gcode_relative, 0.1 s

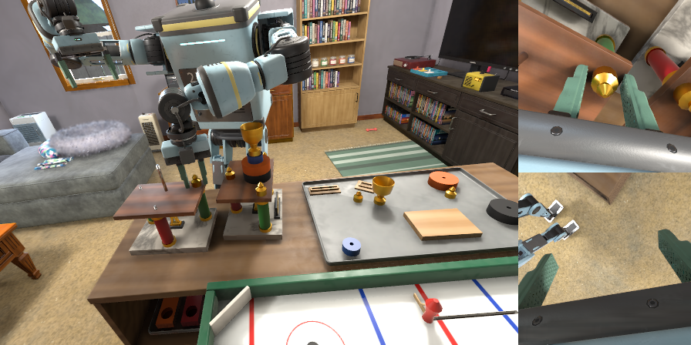R 361 -266 1200, 13 22 -97, 88 -47 1, 110. L 523 92 951, 0 0 -100, -47 88 0, 37. Base. Camera 1020 423 1301, -82 -25 -52, -23 97 -10

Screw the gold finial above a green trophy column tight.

T2 G91 G1 X0.0 Y0.0 Z0.0 A0.0 B0.0 C11.3 S37.3
